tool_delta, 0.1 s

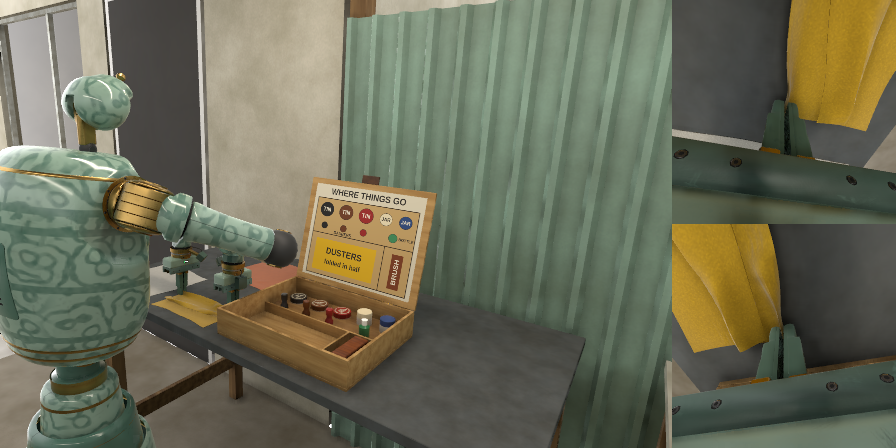R -295 582 1253, -2 100 -3, 59 4 81, 3. L -496 583 1386, -2 100 -4, -58 -4 -81, 3. Base. Camera 599, 1 23 97, 100 -4 0

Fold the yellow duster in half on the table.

R500495487500500500498 L500505488500499500498 B500500500
